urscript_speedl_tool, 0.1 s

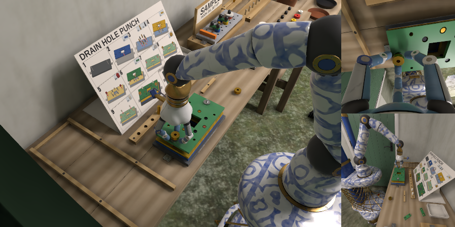R 29 697 537, 0 100 -1, 96 0 30, 33, tips 0 -25 147, 21 12 147, -21 12 147. Base. Camera 768, 2 75 67, 100 -2 0

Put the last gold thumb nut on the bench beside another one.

speedl(in_tool([0.000, 0.000, 0.000, -0.02, 0.02, 1.13]), a=5)
rq_move(196)
set_thumb([0.000, 0.000, 0.000])
set_index([0.000, 0.000, 0.000])
set_middle([0.000, 0.000, 0.000])
set_base([0.000, 0.000, 0.00])
